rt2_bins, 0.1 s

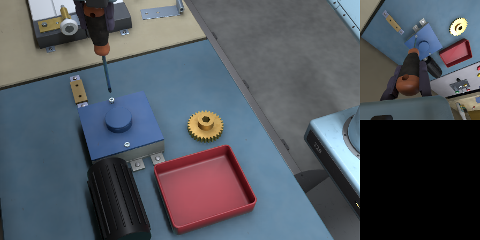R 619 -212 262, 1 1 -100, -91 42 -1, 33. Camera 695 354 698, -22 -58 -78, -94 35 0

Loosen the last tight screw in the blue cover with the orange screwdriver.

0 129 133 129 128 128 92 174
